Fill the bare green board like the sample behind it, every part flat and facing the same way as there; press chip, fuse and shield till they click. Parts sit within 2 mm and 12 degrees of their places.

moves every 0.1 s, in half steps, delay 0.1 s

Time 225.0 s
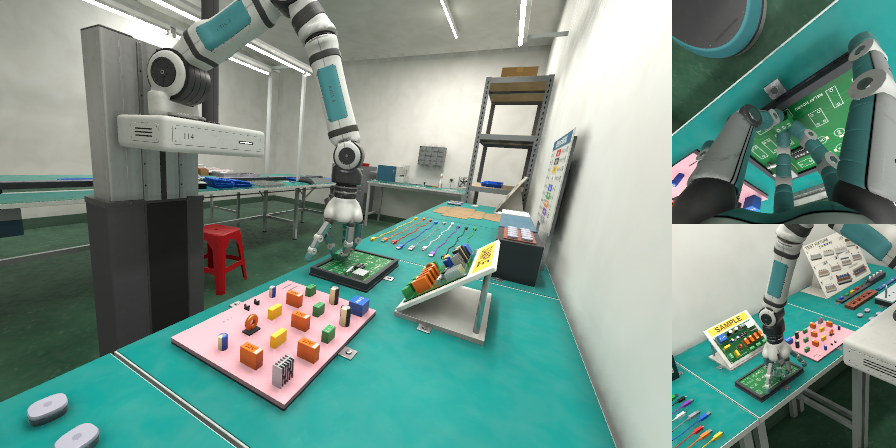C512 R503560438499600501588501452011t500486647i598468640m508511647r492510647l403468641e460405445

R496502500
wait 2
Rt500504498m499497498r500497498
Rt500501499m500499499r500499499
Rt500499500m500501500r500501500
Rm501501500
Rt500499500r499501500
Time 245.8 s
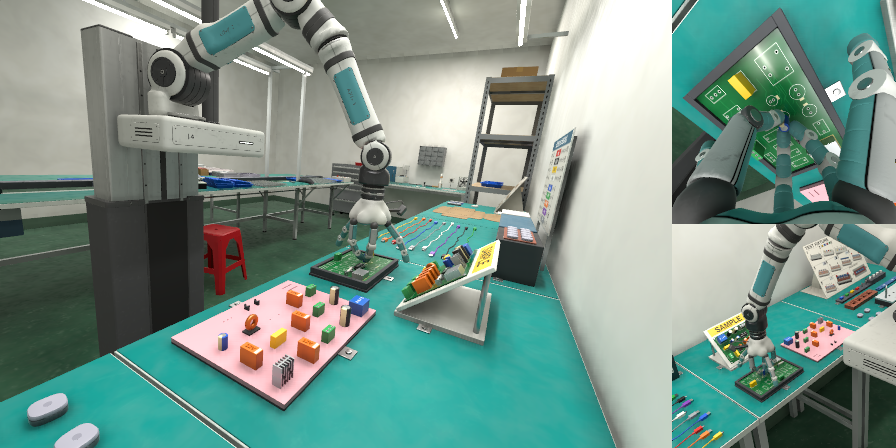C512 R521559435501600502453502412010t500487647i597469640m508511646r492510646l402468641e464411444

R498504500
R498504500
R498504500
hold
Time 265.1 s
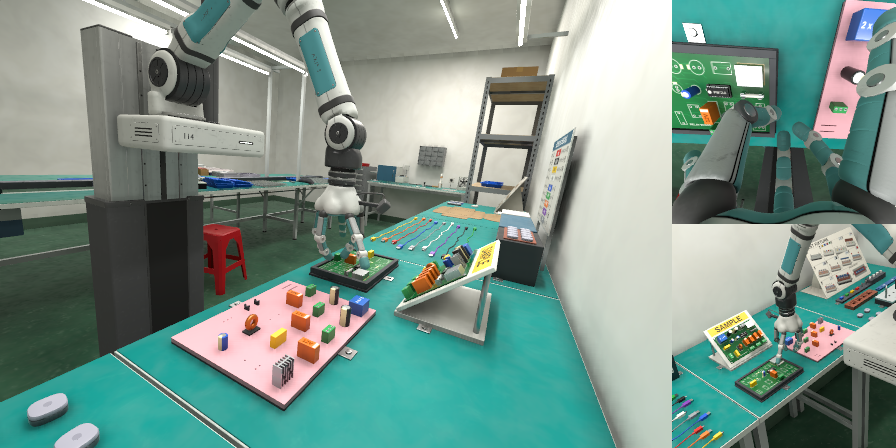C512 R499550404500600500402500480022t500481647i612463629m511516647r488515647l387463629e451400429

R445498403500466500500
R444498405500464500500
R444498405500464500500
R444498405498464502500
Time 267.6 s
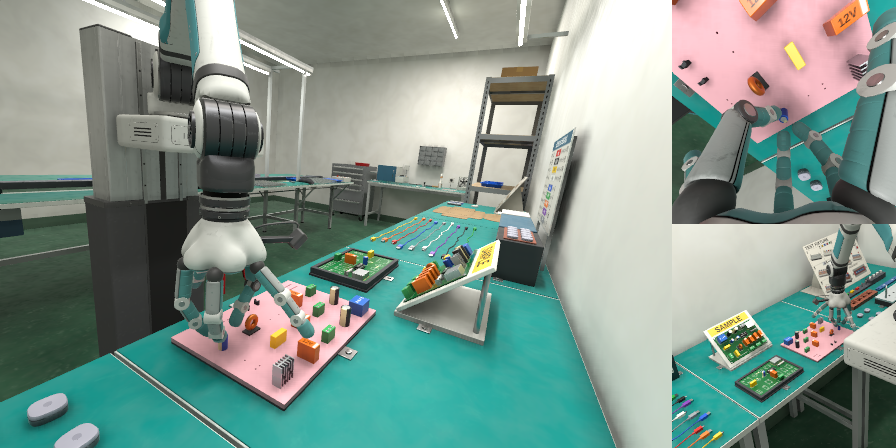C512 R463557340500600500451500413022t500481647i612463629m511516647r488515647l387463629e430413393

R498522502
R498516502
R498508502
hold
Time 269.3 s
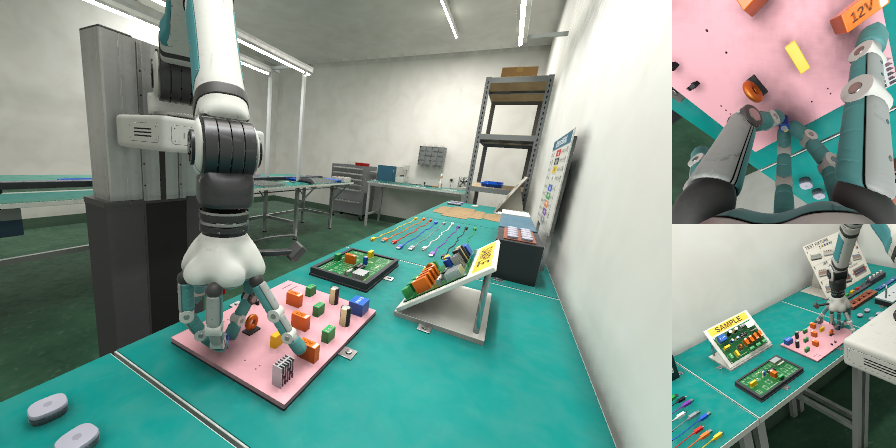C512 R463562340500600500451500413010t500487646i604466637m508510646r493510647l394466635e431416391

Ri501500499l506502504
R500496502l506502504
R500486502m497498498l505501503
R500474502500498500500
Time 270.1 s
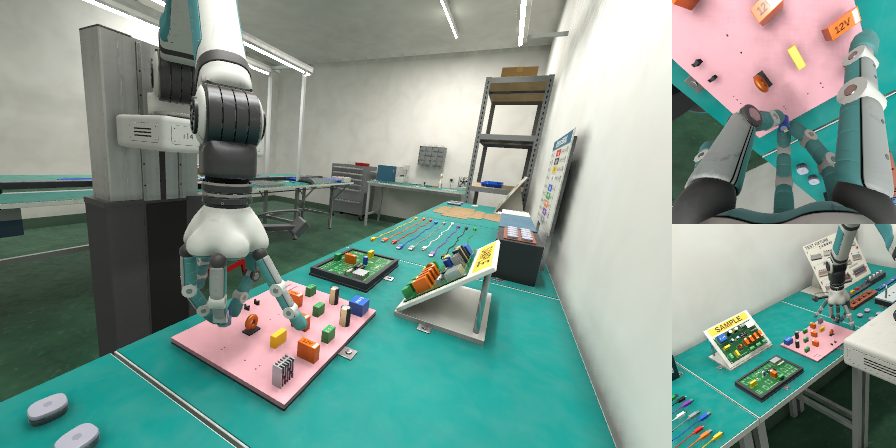C512 R464551342500600500454500411010t500487646i600468640m507510646r493510647l402468640e429410395

R539468565500468500500
R549486580500464500500
R552494588500462500500
R552496588500462500500
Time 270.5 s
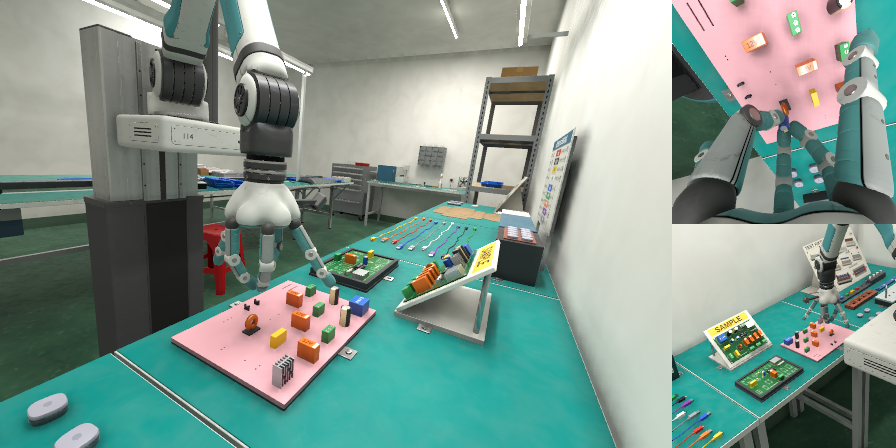C512 R473546357500600500478499403010t500487646i600468640m507510646r493510647l402468640e433402403

R552498588502462498500
R552500590502462498500
R552498588500462500500
R552498588500462500500
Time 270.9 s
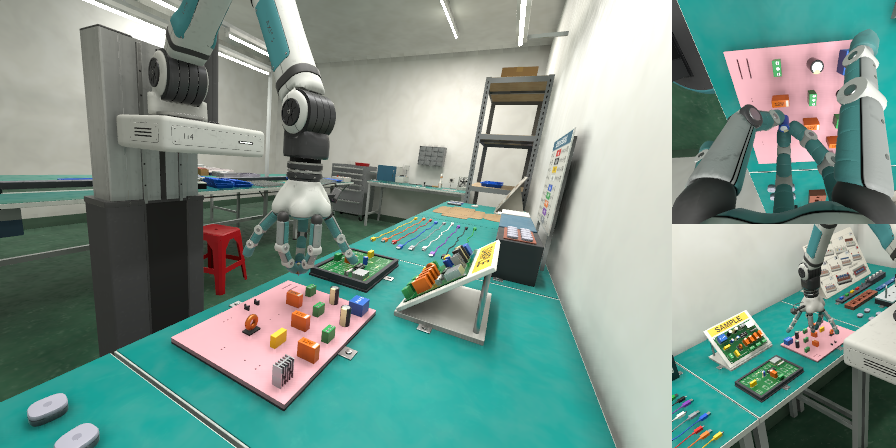C512 R485546377500600500507500400010t500487646i600468640m507510646r493510647l402468640e440400413

R550498588502462500500m499497499
R552498588502464498500
R552498588502464498500
R552498588500462500500
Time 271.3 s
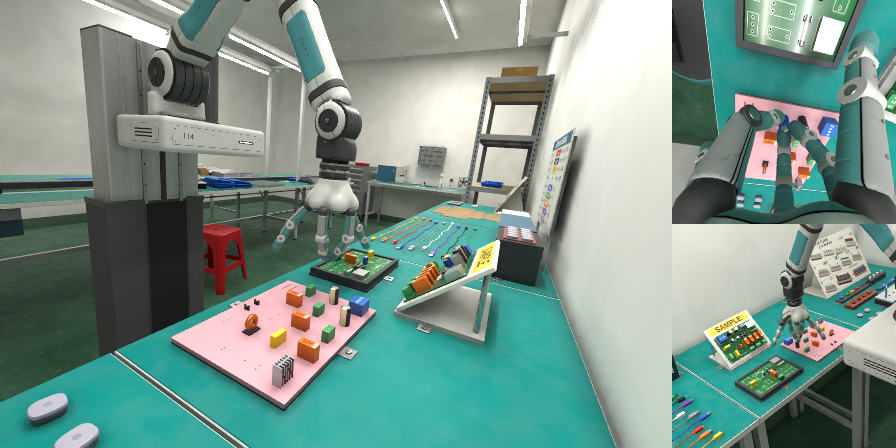C512 R497546397500600500535500406010t500487646i600468640m508510646r493510647l402468640e446399424

R553498587500462500500
R550500588502462498500
R550502588502462498500
R553504587500462500500
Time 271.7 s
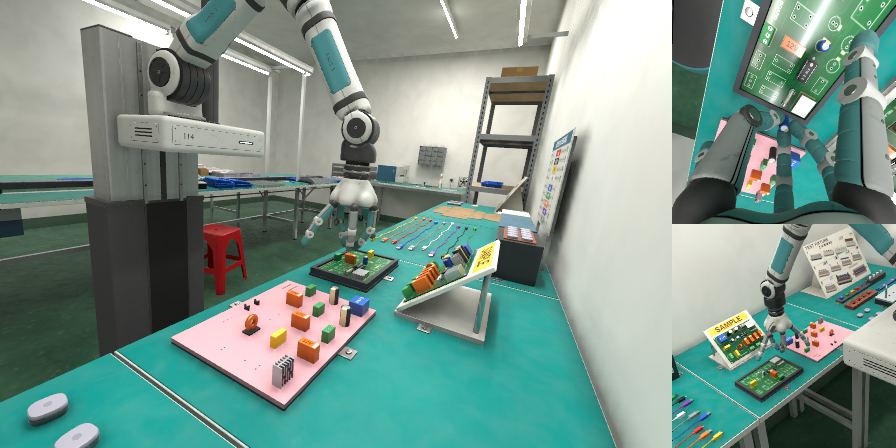C512 R509546417500600500561500421010t500487646i600468640m508510646r493510647l402468640e453400435

R551512586500464500500
R549520582502464498500
R540526569502466498500
R528530552502472498500m497498498
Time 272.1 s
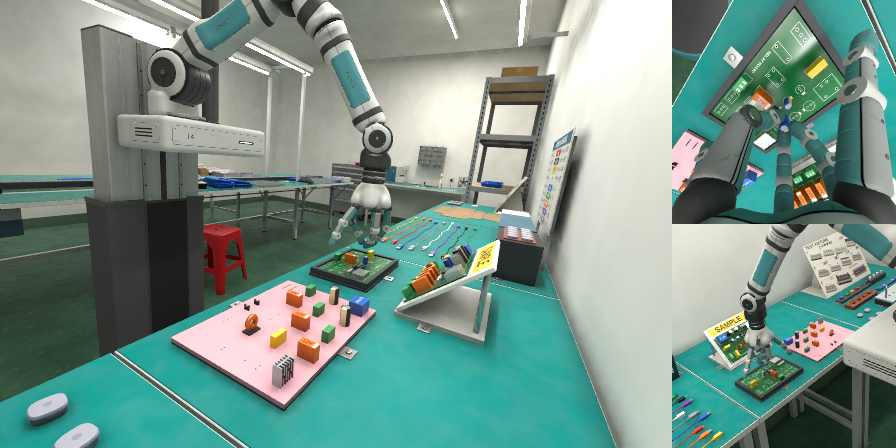C512 R521550435500600500581500441010t500487646i600468640m508510646r493510647l402468640e459405445

R517530530502482498500
R505528513500492500500
R500520502
R498512500
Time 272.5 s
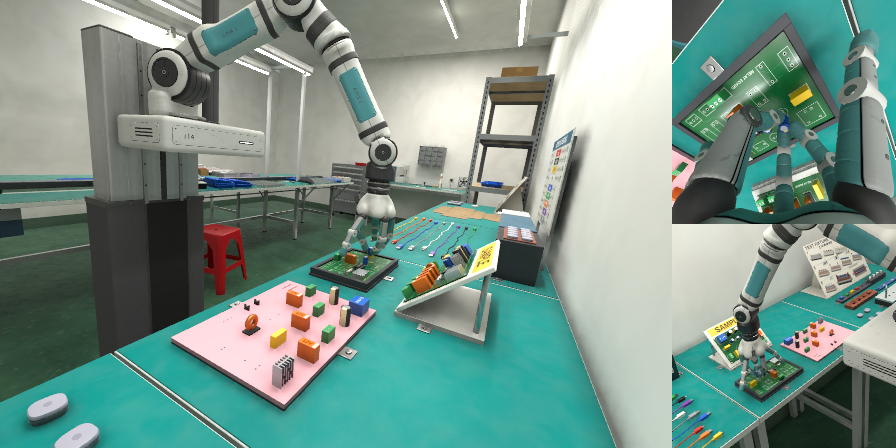C512 R524557441499600500587500451009t500487646i600468640m508510646r493510647l402468640e464411449

hold
hold
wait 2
R496498498
hold
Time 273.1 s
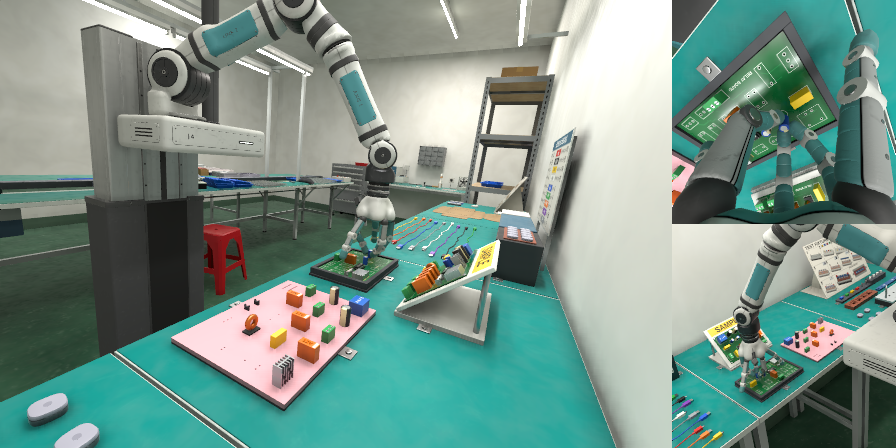C512 R524558441500600500587500451009t500487646i600468640m508510646r493510647l402468640e465412449

R496498498
hold
hold
hold
R498502500496502498500
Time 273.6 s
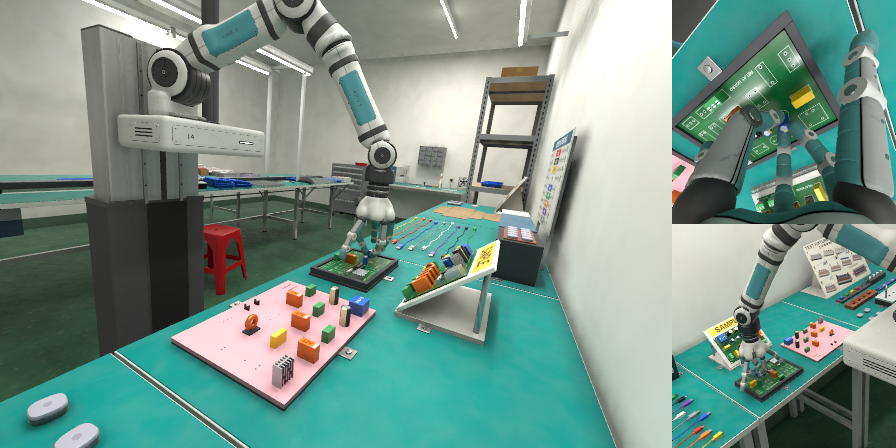C512 R524558441500600500587500451009t500487646i600468640m508510646r493510647l402468640e465412448

R498504500494502497500
R496504500
R496504500
R496504500
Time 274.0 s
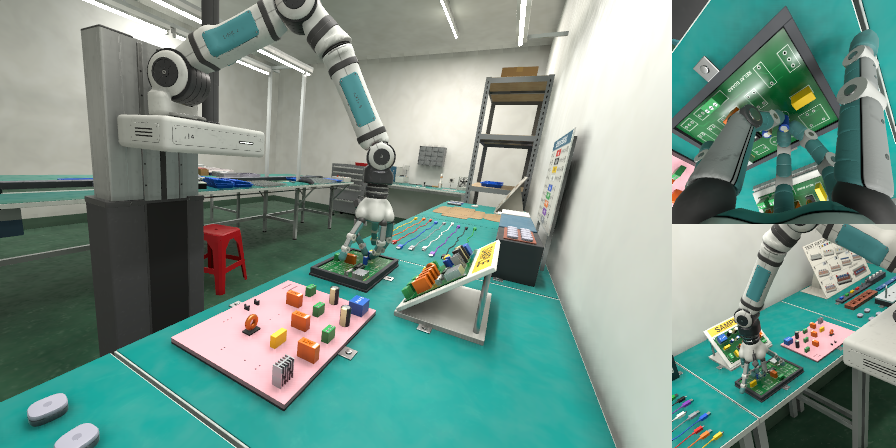C512 R524559441501600497587498450009t500487646i600468640m508510646r493510647l402468640e465412449

R498504500
R498504500
R498502500r503496497
R498500500
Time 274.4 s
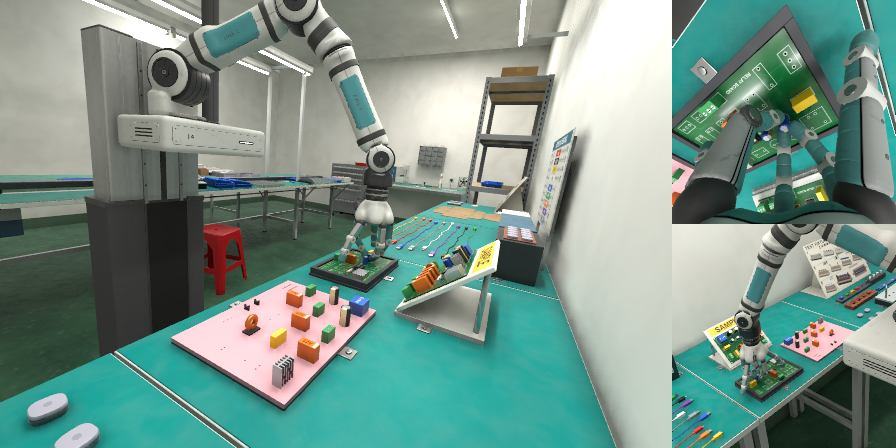C512 R524560441501600497587498450009t500487646i600468640m508510646r493510647l402468640e466413449

hold
hold
Rt500503499i503499498m499498499r502497498
Rt500501500i501500499m500499500r501499500
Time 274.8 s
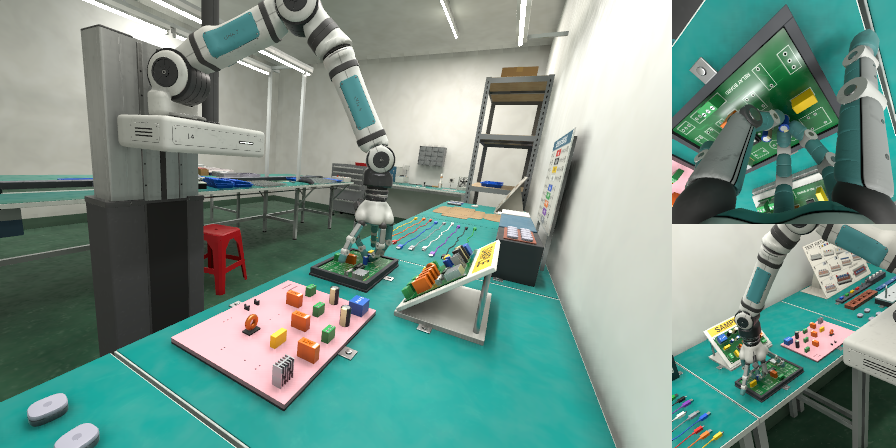C512 R524561441501600497587498450009t500487646i600468640m508510646r493510646l402468640e466414449

Rt500499500i501500500m500501500r500501500
Ri499500501m500501500
Rt500499500m501501500r499501500
Rt500499500m501501500
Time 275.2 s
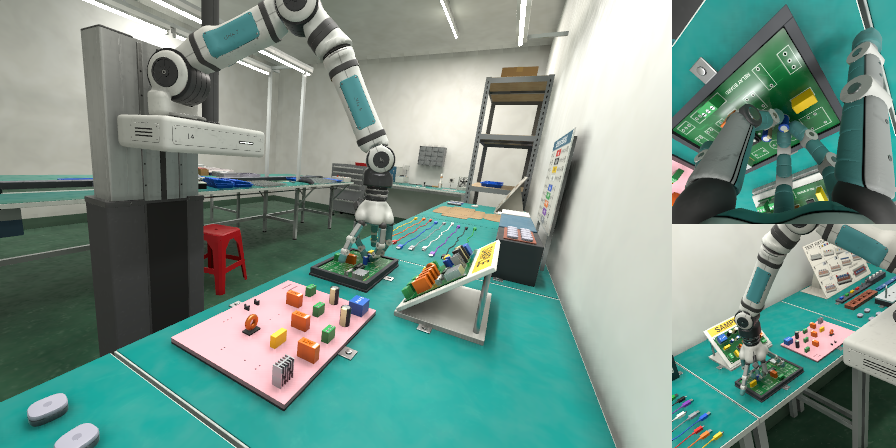C512 R524561441501600497587498450012t500486646i601467639m508511646r492511647l402468640e466414449

Rt500497500m502502500r498502500
Rm501502500
Ri505498496r499502500l495498497
Ri508497494m501501500r499502500l491497494
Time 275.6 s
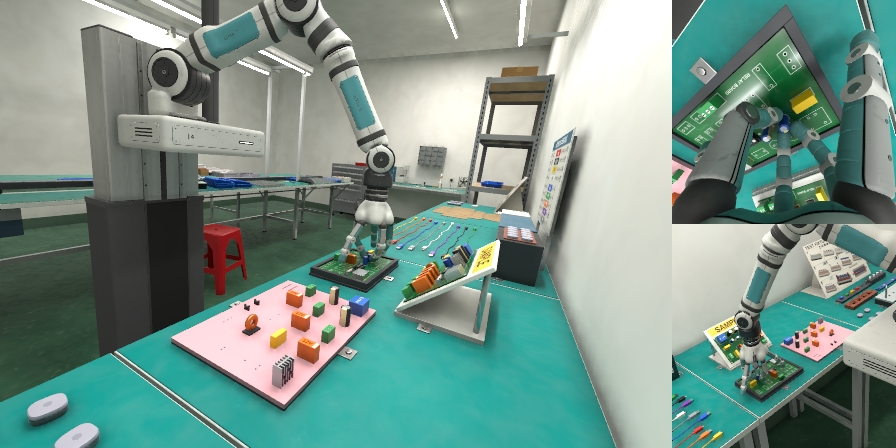C512 R524561441501600497587498450016t500483646i600468640m509513646r491513647l402468640e466414449

Ri510497492l490497493
Ri508498493l490497492
Ri506498495
Ri503499497m500501500l495499496
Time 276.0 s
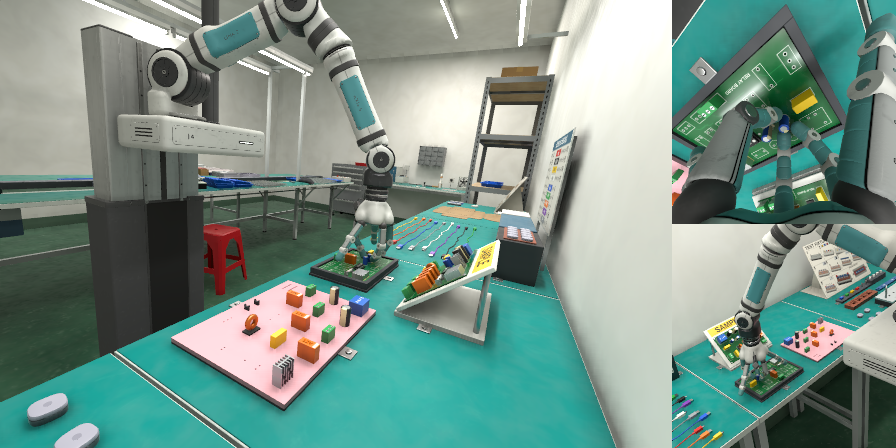C512 R524561441501600497587498450018t500483646i609465633m510513646r490514647l391464632e466414449

hold
R498496498t500498500i504499496m501502500r499502500
R498484498502500500500t500494500m503504500r497504500
R496468498506500501500t500491500m505507500r495507500
R491448489t500492500m505507500r495507500
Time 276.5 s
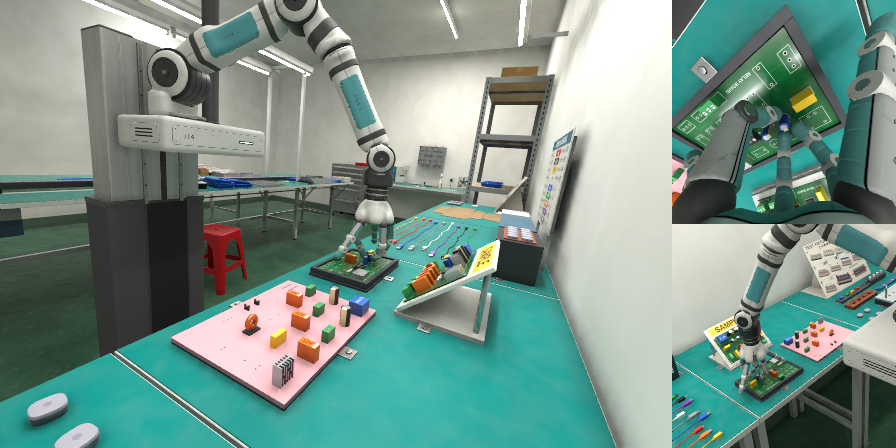C512 R524559441501600498587498450022t500481646i610464632m511515646r489515646l387464629e465413449

R487436474
R477446451
R468464432t500499500
R463482417
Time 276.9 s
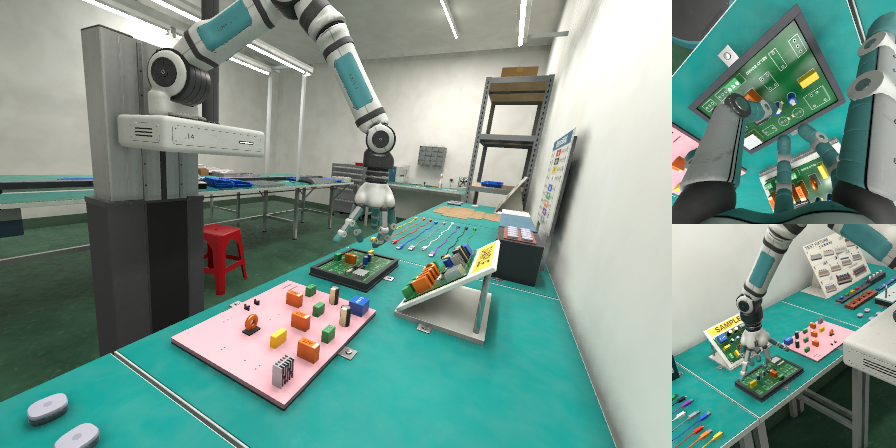C512 R522548435501600500587499450037t500473646i610464632m516522646r484522646l387464630e459404446

R460494411
R458498409
R458498407
R458498407
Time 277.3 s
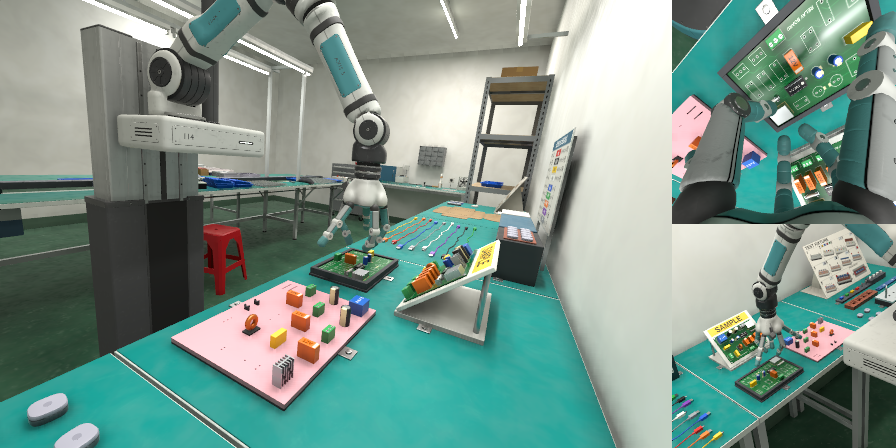C512 R513546416500600500587500450038t500473646i610464632m516522646r484522646l387464630e455402435

R458498409
R458498409
R458498409
R458498407
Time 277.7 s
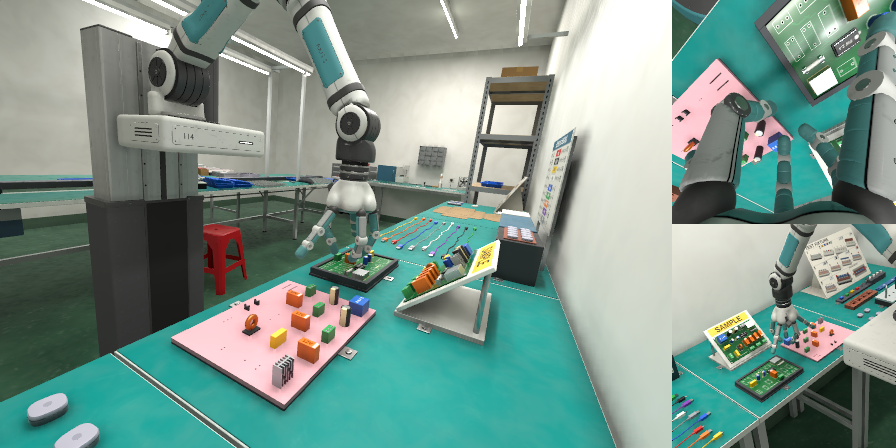C512 R504546395500600500587500450038t500473646i610464632m516522646r484522646l387464630e450402425

R458500407
R456508408
R458518411500498500500
R461532417
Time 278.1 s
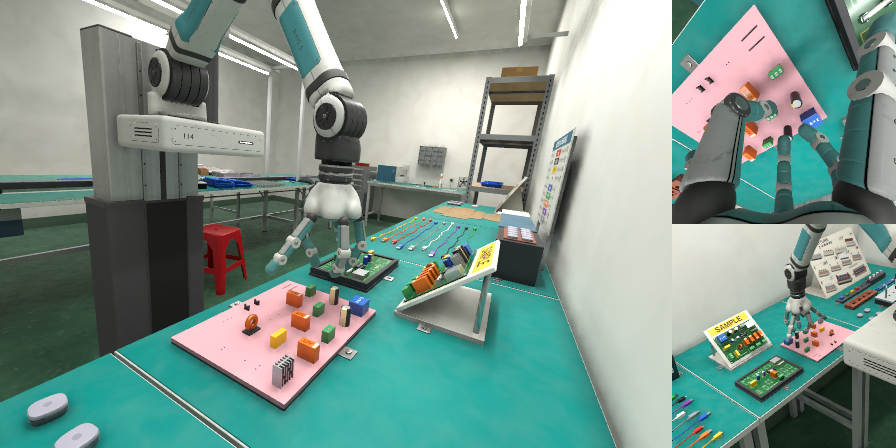C512 R495547375500600500587500450038t500473646i610464632m516522646r484522646l387464630e445404414

R466542426
R476538447
R484524468
R491510487
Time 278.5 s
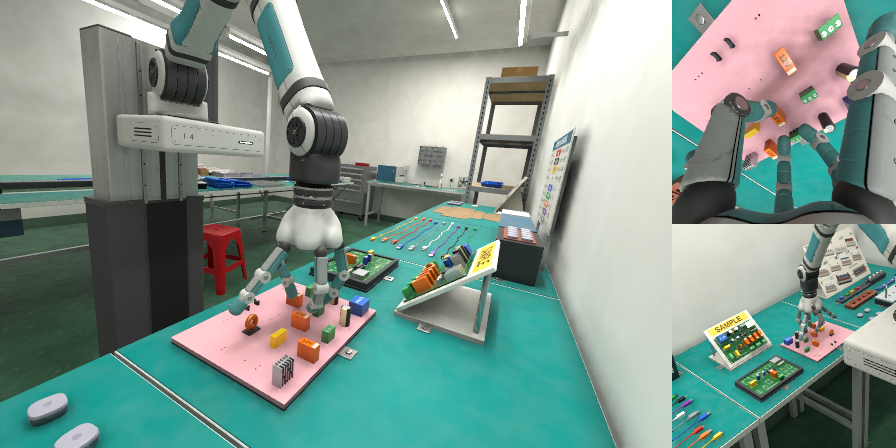C512 R489555359500600501587500451038t500473646i610464632m516522646r484522646l387464630e443412404

hold
hold
hold
hold
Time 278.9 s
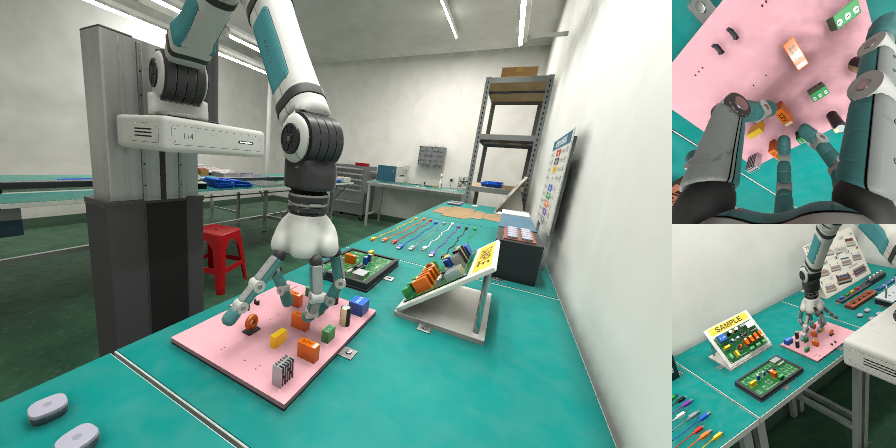C512 R488556357500600501587500451038t500473646i610464632m516522646r484522646l387464630e443414402

hold
R500498502
hold
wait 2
R498508500
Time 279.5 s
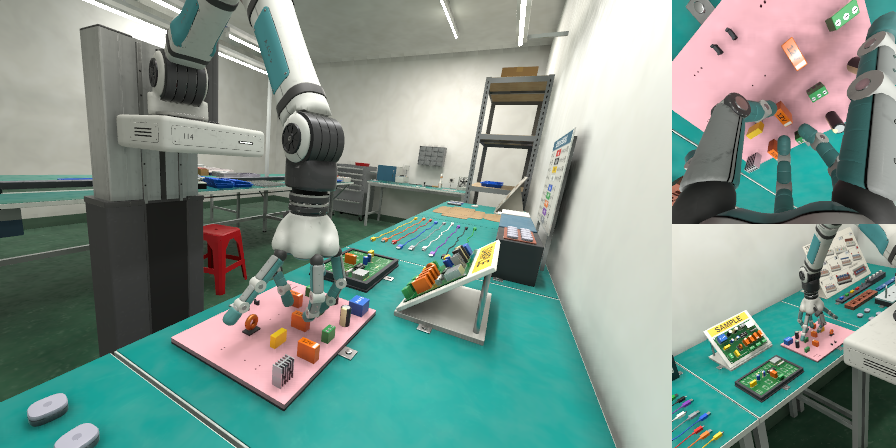C512 R488556357500600500587500451038t500473646i610464632m516522646r484522646l387464630e443414402

R498518500500502500500
R498520500
R498514502
R498506502
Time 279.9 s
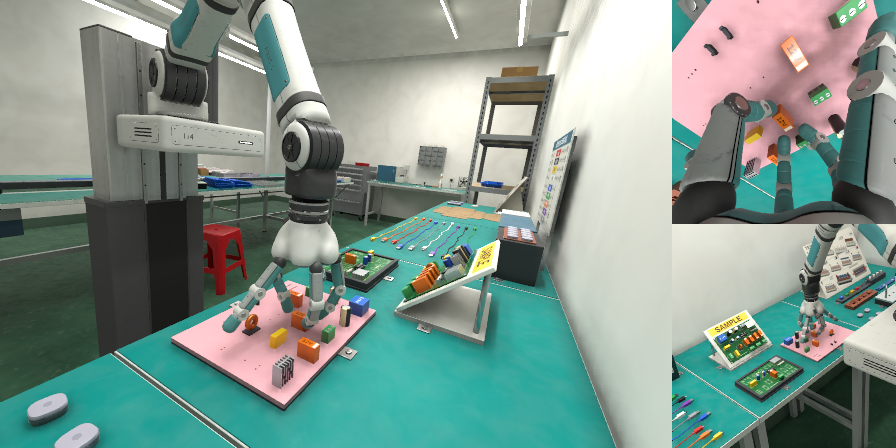C512 R488560357500600500587500450038t500473646i610464632m516522646r484522646l387464630e444416401

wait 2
Rt500501500i503499497m500499500r501499500
Rt500505500m498497500r503496500
hold
Rt500505500m498497500r503496500
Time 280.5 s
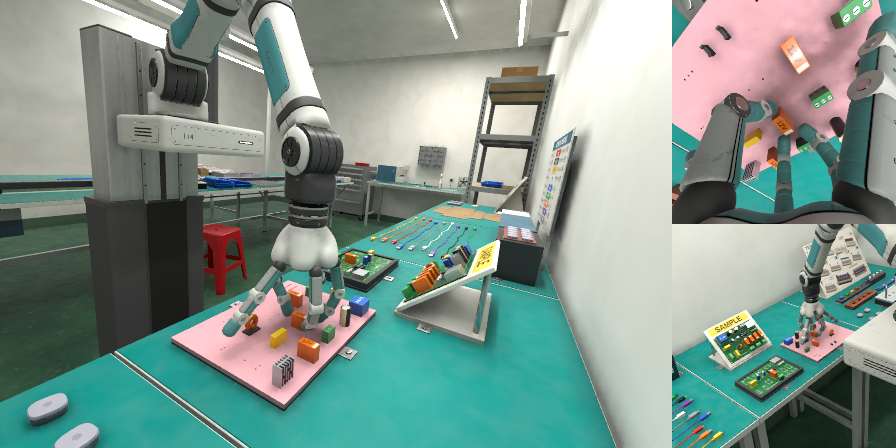C512 R488561357500600500587500450037t500474646i610464631m516521646r485521647l387464630e444417401

Rt500503500m498497500r502497500
Rt500502499i502499498m499499499r501498499
Rt500503498i499500500m499498499r502498498l502501502
Ri498500502m499499499l504501503
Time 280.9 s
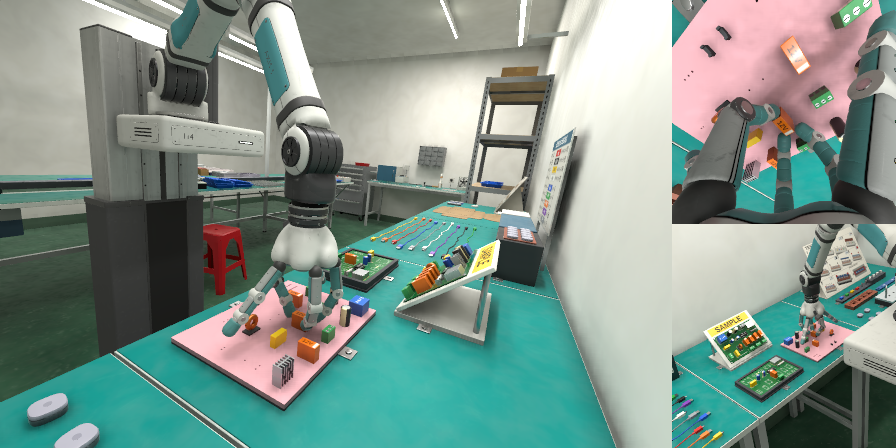C512 R488561357500600500587500450028t500478647i611464631m513518646r487518647l387464629e444417401

Rt500503499i497501502r502498499l505501504
Rt500502500i499500501m498498500l504501503
Rl506502504
R498496500i497501503m498498499l506502504
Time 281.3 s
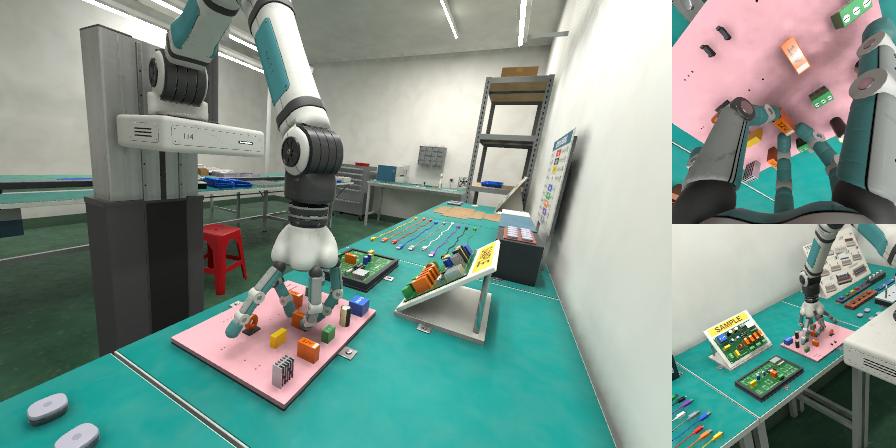C512 R488561357500600500587500450027t500479646i607465634m513518646r488517646l392465633e444417401

R498488500i499501501l505502504
R500474502
R502456514
R505446529
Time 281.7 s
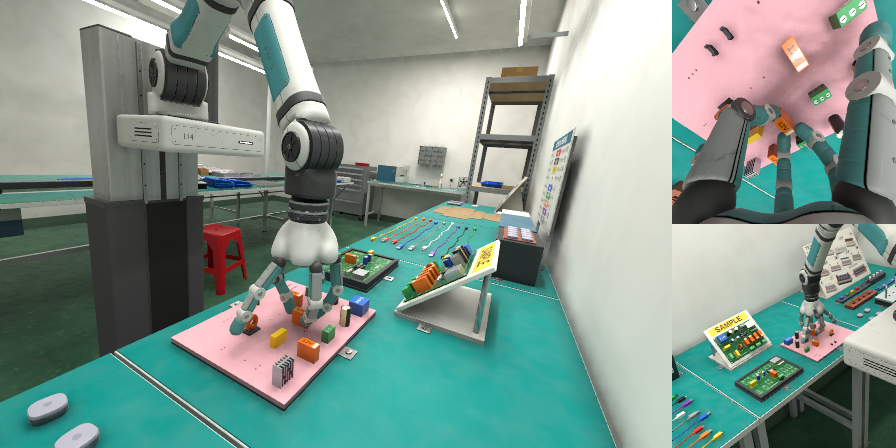C512 R488558357500600500587500450027t500479646i606466635m513518646r488517646l397467637e444415402

R514456554
R519474577
R526490593
R527496602
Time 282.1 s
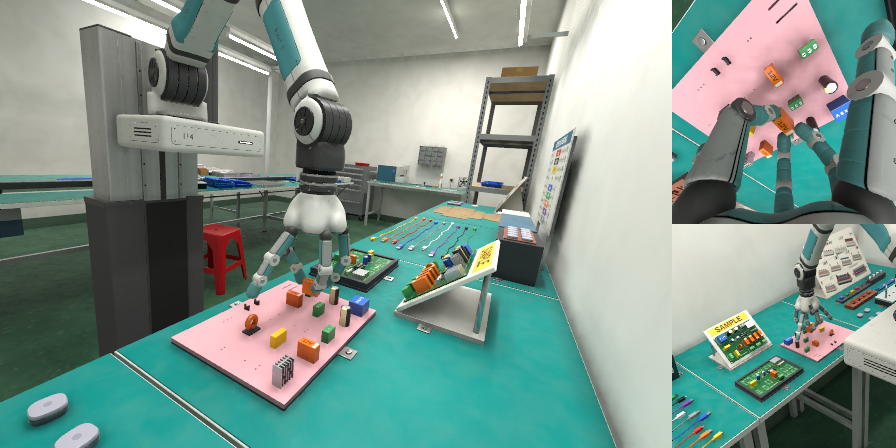C512 R491549368500600500587500450027t500479646i607466635m513518646r488517646l398467638e444406410

R528498606
R528498604
R526498604500498500500
R526498604
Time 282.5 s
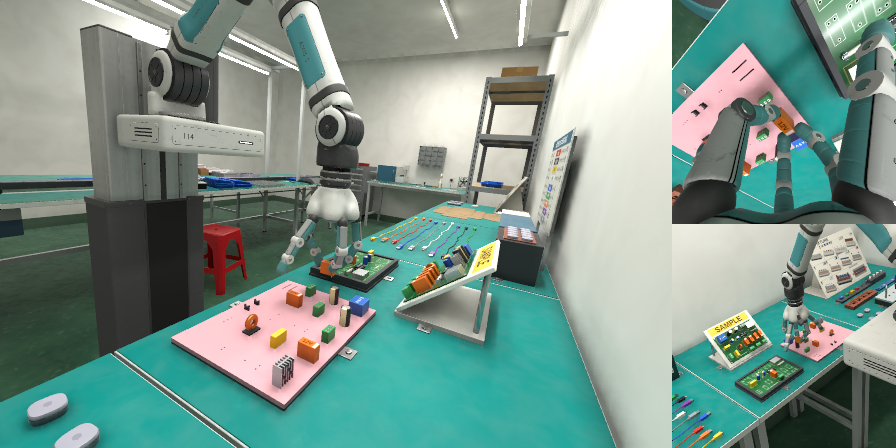C512 R498549391500600500587500450027t500479646i607466635m513518646r488517646l398467638e448402422

R526500604
R525504601
R525510595
R523518585i499500501r501500500l501500500
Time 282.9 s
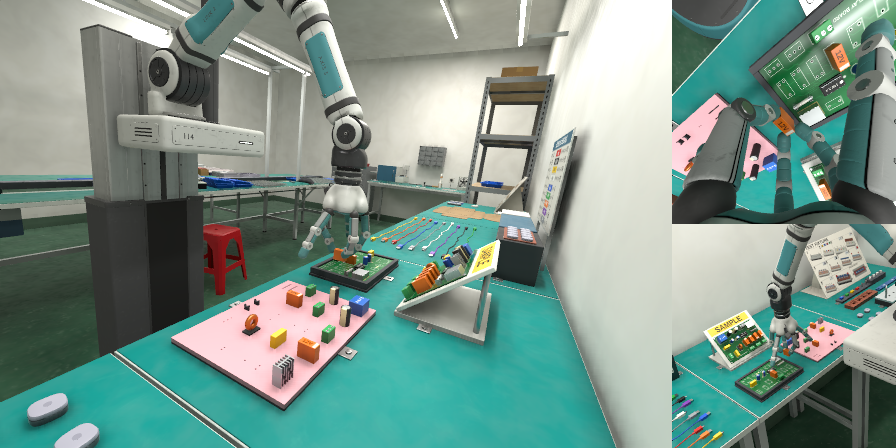C512 R504549414500600499587500451027t500479646i607466635m513518646r488517646l398467638e453400434

R515524560m498498499
R506526535
R502520514r502499500
R500510504
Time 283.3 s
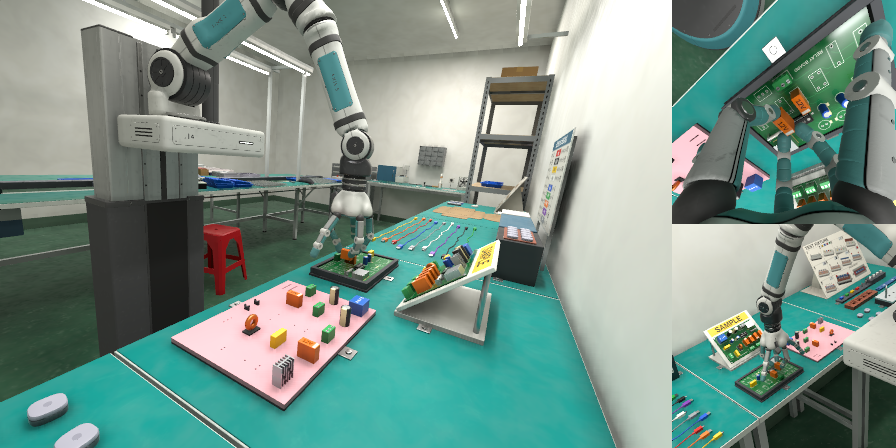C512 R508555429500600499587500451027t500479646i606466635m513518646r487517646l399467638e458404441

R498502500i500500499r502499499l499500500
hold
hold
hold
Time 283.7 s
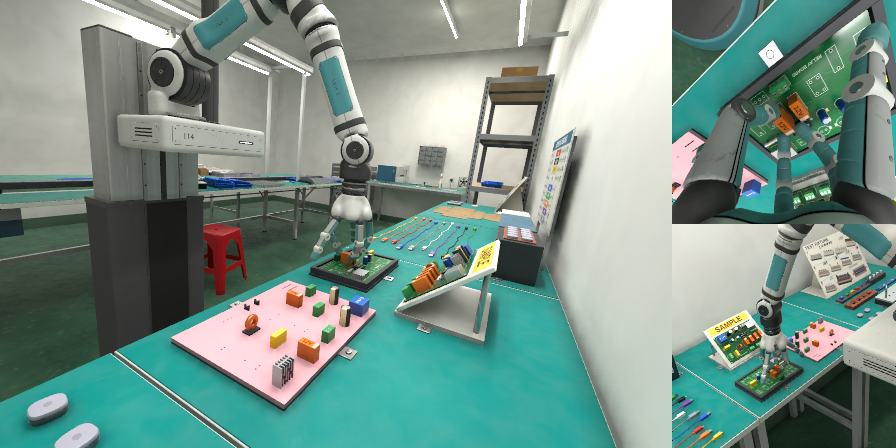C512 R508556429500600500587500451027t500479646i604466637m513518646r488517646l398467638e459405441

hold
hold
R496498498
hold
hold
